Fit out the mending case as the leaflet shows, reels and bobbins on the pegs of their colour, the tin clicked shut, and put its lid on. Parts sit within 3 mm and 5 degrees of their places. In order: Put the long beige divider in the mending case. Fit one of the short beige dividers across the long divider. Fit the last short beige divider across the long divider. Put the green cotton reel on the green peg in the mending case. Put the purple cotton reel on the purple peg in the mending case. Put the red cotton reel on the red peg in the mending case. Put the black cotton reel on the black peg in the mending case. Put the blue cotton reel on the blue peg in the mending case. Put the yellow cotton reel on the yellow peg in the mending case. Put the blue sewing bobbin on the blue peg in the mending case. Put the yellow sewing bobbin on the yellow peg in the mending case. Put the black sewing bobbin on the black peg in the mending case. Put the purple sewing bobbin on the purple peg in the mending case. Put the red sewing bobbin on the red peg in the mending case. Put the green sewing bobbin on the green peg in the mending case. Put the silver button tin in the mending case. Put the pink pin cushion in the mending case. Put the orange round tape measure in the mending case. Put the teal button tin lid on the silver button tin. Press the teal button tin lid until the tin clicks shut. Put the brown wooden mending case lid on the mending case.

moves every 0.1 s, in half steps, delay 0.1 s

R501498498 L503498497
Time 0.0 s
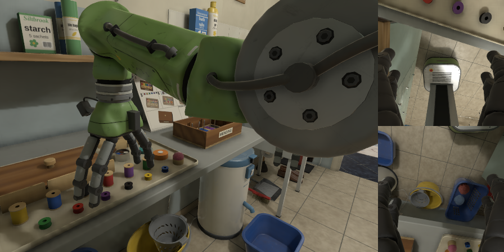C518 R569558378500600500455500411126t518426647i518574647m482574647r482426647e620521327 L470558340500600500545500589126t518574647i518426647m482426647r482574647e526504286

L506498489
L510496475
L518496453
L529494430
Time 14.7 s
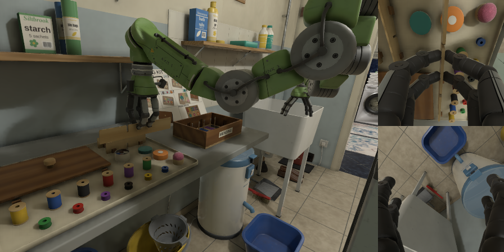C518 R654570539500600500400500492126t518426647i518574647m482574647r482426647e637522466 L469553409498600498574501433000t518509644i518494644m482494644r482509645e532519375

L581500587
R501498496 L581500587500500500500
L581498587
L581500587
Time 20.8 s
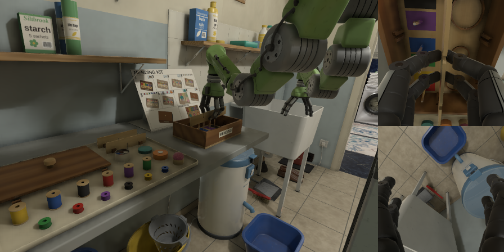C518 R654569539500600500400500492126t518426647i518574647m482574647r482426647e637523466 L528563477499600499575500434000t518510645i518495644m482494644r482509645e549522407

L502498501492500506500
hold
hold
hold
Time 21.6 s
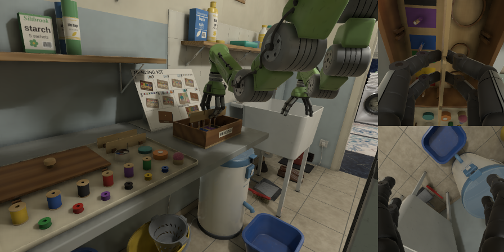C518 R654570539500600500400500492126t518426647i518574647m482574647r482426647e637523466 L528562477494600493575500434000t518510645i518495644m482494644r482509645e550520409

hold
L500502497
L498504496
L498508496
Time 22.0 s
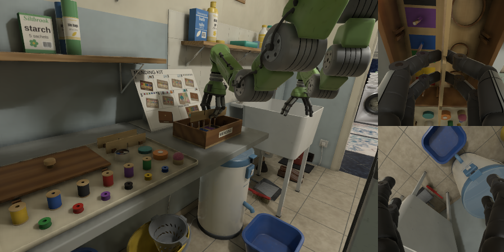C518 R654570539500600500400500492126t518426647i518574647m482574647r482426647e637523466 L528562477493600493575500434000t518510645i518495644m482494644r482509645e550520409

L500510497
L501508498
L504504498i500511495r500484492
L504502498503500500500
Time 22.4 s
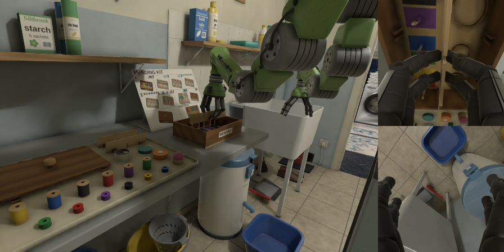C518 R654570539500600500400500492126t518426647i518574647m482574647r482426647e637523466 L528564477493600493575500434000t518510645i518495644m482494644r482509645e550521409

hold
L503502497503500497500
L501504498504500495500
L501508498504500495500
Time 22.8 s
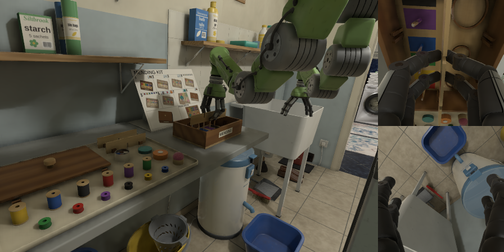C518 R654569539500600500400500492126t518426647i518574647m482574647r482426647e637523466 L528565477494600494576501434000t518510645i518494644m482494644r482509645e550521408

L500512497505500497500
L503518497
L503522497
L501522498
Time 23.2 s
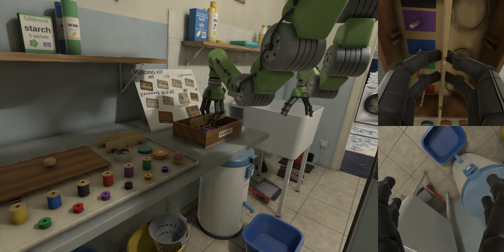C518 R654570539500600500400500492126t518426647i518574647m482574647r482426647e637523466 L528567477497600497576500435000t518510644i518495644m482494644r482509645e550523407

L501524498
L501526498
L503526497
L501516498
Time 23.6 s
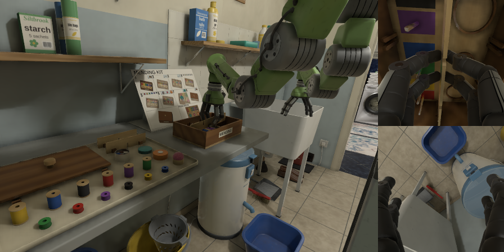C518 R654570539500600500400500492126t518426647i518574647m482574647r482426647e637523466 L528572477497600497576501435000t518510644i518495644m482494644r482509645e550524406

hold
hold
L501498498
Lt500495498i500508497m500511495r500488495
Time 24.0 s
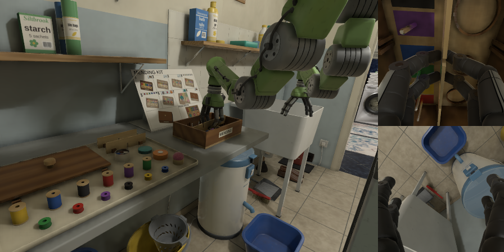C518 R654570539500600500400500492126t518426647i518574647m482574647r482426647e637523466 L528575477497600497576500435000t518510644i518495644m482494644r482509644e550525405

Lt500498499i500503499m500504498r500496498
Lt500501500i500499500m500499500r500501500
Lt500501500i500499500m500499500r500501500
Lt500502500i500498500m500498500r500502500
Lt500502500i500498500m500498500r500502500
Lt500502500
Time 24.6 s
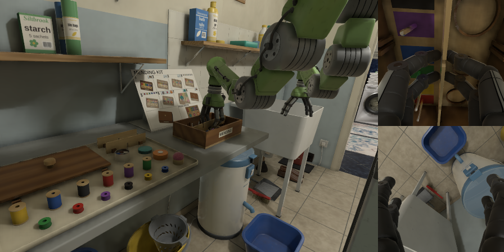C518 R654570539500600500400500492126t518426647i518574647m482574647r482426647e637523466 L528575477497600497576501434003t518512645i518493644m482492645r482511645e550525406

Li500495500m500496500r500502500
L498496496t500502501i500494501m500495501r500503501
L498480496t500502501i500494501m500494501r500504501
L498456496t500503501i500495501m500496501
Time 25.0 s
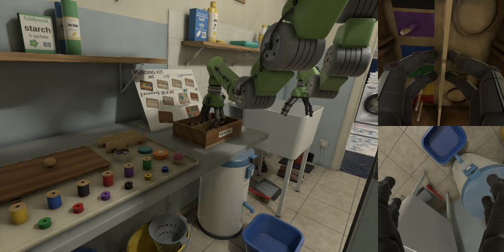C518 R654570539500600500400500492126t518426647i518574647m482574647r482426647e637523466 L528574477497600497576501435011t518514645i518487645m482487645r482514645e550525406

L495428493t500502501i500497501m500497501
L485414487i500498501
L453432472i500499501r500501501
L422464454500500497500
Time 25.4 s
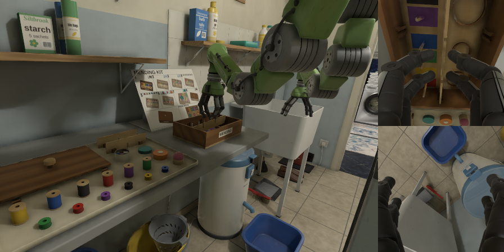C518 R654570539500600500400500492126t518426647i518574647m482574647r482426647e637523466 L526560476496600498576501434017t518517646i518484646m482484646r482516646e549522407

L401490444500502497500
L398496442
L398498442
L399498443500500500500
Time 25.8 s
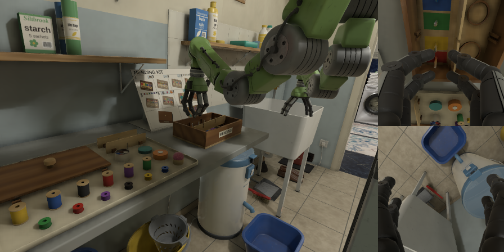C518 R654570539500600500400500492126t518426647i518574647m482574647r482426647e637523466 L506557465498600498575500434018t518517646i518483646m482484646r482517647e542521402

L402500443
L402500443501500498500
L401500441
L398498442503502500500
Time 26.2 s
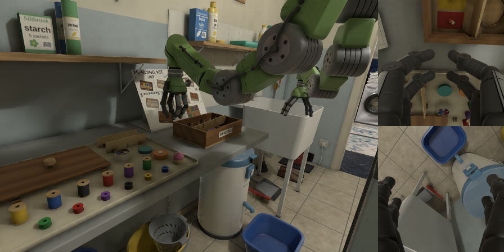C518 R654570539500600500400500492126t518426647i518574647m482574647r482426647e637523466 L485558453499600499575500434018t518517646i518483646m482484646r482517647e533520398

L398498442
L399504443
L407518446
L419534451502500501500
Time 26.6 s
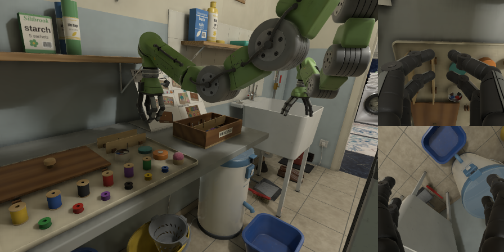C518 R654570539500600500400500492126t518426647i518574647m482574647r482426647e637523466 L464558442500600500574500433018t518517646i518483646m482484646r482517647e522518394

L441540464
L464536478
L483522489
hold
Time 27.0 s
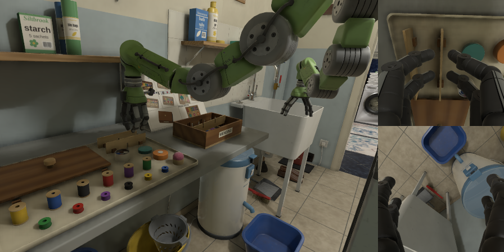C518 R654570539500600500400500492126t518426647i518574647m482574647r482426647e637523466 L453566436500600500574500433018t518517646i518483646m482484646r482517647e516517392

hold
L504498498500500500500
hold
hold
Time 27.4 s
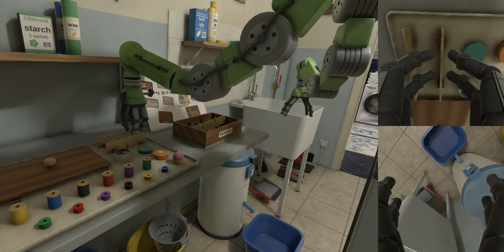C518 R654570539500600500400500492126t518426647i518574647m482574647r482426647e637523466 L453566435500600500574500433018t518517646i518483646m482484646r482517647e516517391

L503516497
L503534497
L504542495
L503536497500500500500
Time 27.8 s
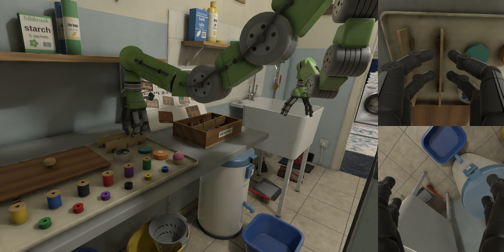C518 R654570539500600500400500492126t518426647i518574647m482574647r482426647e637523466 L453571435500600500574500433018t518517646i518483646m482484646r482517647e516518391

L500524497
hold
hold
L503498497
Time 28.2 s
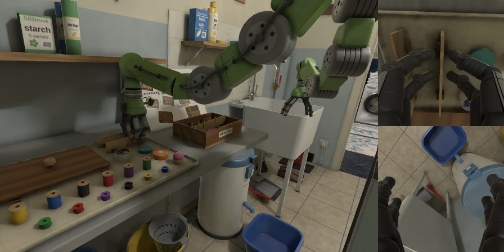C518 R654570539500600500400500492126t518426647i518574647m482574647r482426647e637523466 L453575435500600500574500433018t518517646i518483646m482484646r482517647e516519391

Lt500497500i500502500m500502500r500497500
Lt500495500i500505500m500504500r500495500
Lt500495500r500494500
Lt500495500i500505500m500504500r500494500
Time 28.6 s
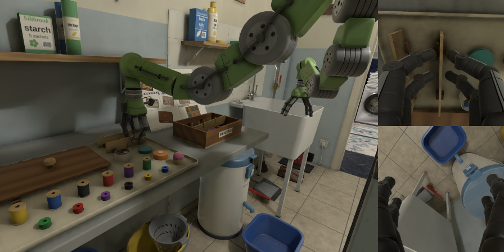C518 R654570539500600500400500492126t518426647i518574647m482574647r482426647e637523466 L454575435500600500574500433011t518513647i518486647m482486646r482514647e517519391

Lt500495500i500505500m500504500r500494500
Lt500495500i500505500m500504500r500494499
Lt500495500i500505500m500504500r500495499
Lt500501500i500500499m500502500r500499500
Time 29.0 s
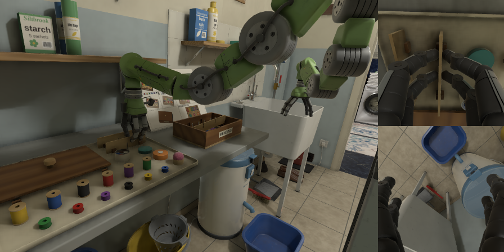C518 R654570539500600500400500492126t518426647i518574647m482574647r482426647e637523466 L454575435500600500574500433002t518508647i518490647m482490647r482508647e517519391

Lt500495497i500508496m500507497r500492496
Lt500490494i500516492m500514493r500485492
L500496497t500486493i500520490m500519490r500480489
L500482497
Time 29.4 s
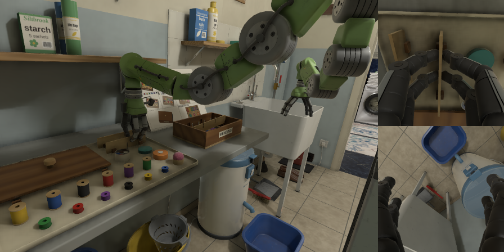C518 R654570539500600500400500492126t518426647i518574647m482574647r482426647e637523466 L454575435500600500574500433000t518507646i518492646m482491646r482506646e517519391

L500462497
L501436498
L506418499500502500500
L523418503500514500500
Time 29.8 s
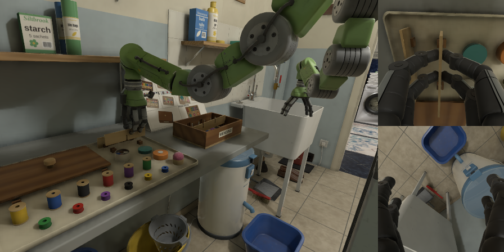C518 R654570539500600500400500492126t518426647i518574647m482574647r482426647e637523466 L453566435499600500574501433000t518506646i518492646m482492646r482506646e516518391

L542430512498526499500
L556458517498534499500
L562482520498538499500
L564498519500540497500
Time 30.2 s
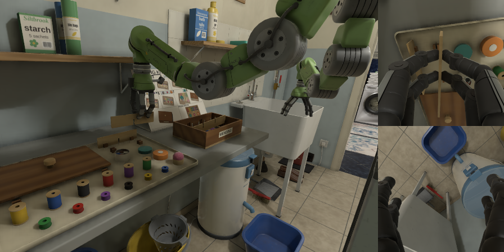C518 R654570539500600500400500492126t518426647i518574647m482574647r482426647e637523466 L462554438499600500560501420000t518506646i518492646m482492646r482506646e519516393

L564498519500540497500
L564500519498540499500
L563500518500540500500
L562500520501538498500
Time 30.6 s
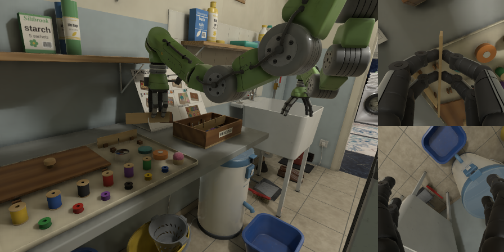C518 R654570539500600500400500492126t518426647i518574647m482574647r482426647e637523466 L475554443499600500535500406000t518506646i518492646m482492646r482506646e527518393

L562498520501538498500
L563498518498538499500
L563498518498540499500
L562500520500540500500
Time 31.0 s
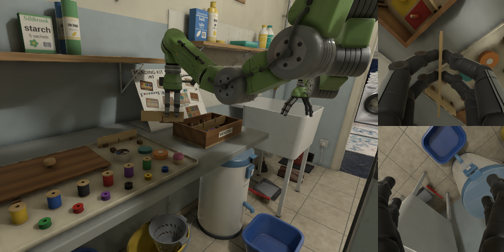C518 R654570539500600500400500492126t518426647i518574647m482574647r482426647e637523466 L488554448499600500508500400000t518506646i518492646m482492646r482506646e534519392

L562500520501538498500
L563500518501538498500
L563498518500540500500
L563498518500540500500
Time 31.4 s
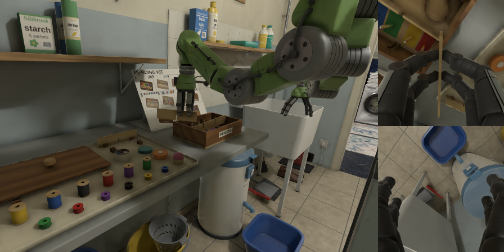C518 R654570539500600500400500492126t518426647i518574647m482574647r482426647e637523466 L501554452500600500480500402000t518506646i518492646m482492646r482506646e540519392

L562498520501538498500
L562500520500538497500
L561500517498538499500
L561500517500538500500
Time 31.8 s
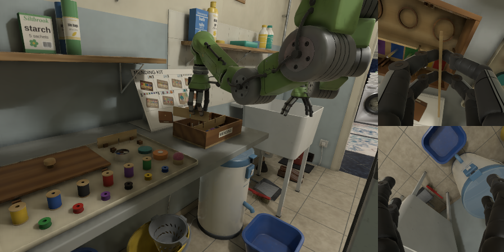C518 R654570539500600500400500492126t518426647i518574647m482574647r482426647e637523466 L514554457500600500453500412000t518506646i518492646m482492646r482506646e545519392

L556500517501536498500
L544510513501528498500
L529518506500518500500
L514516501
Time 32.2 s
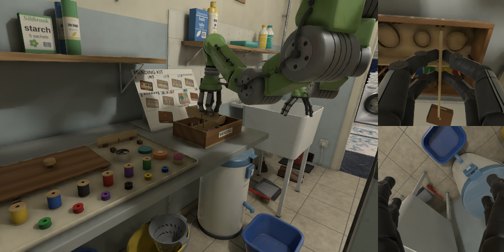C518 R654570539500600500400500492126t518426647i518574647m482574647r482426647e637523466 L524556461500600500435500424000t518506646i518492646m482492646r482506646e550519393

L504506498501502498500
hold
hold
L498500493
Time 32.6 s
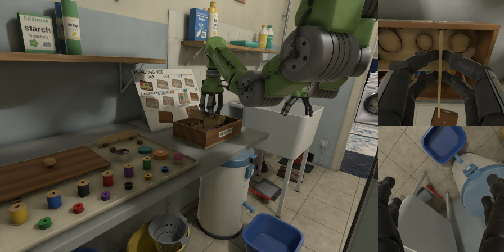C518 R654570539500600500400500492126t518426647i518574647m482574647r482426647e637523466 L525557461500600500433500426000t518506646i518492646m482492646r482506646e550520392

L496500492503500500500
L496500492r500482491
L499500494501500498500
L500504497
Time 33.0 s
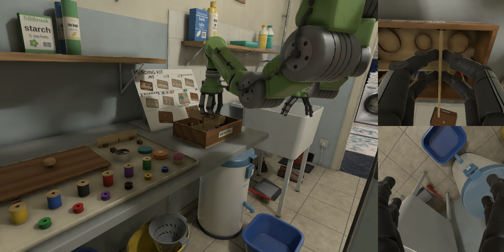C518 R654570539500600500400500492126t518426647i518574647m482574647r482426647e637523466 L525557460501600501433502426000t518506646i518492646m482492646r482506646e550521391

L500506497e499498502
L500510497e500498500
L500510497e500502500
L501514496e501508498
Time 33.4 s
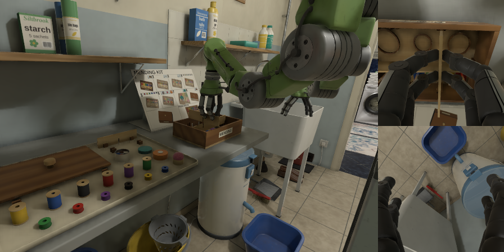C518 R654570539500600500400500492126t518426647i518574647m482574647r482426647e637523466 L525559460501600501433502426000t518506646i518492646m482492646r482506646e550521391

L500514497e501508498
L500518497
L501520498
L500522497
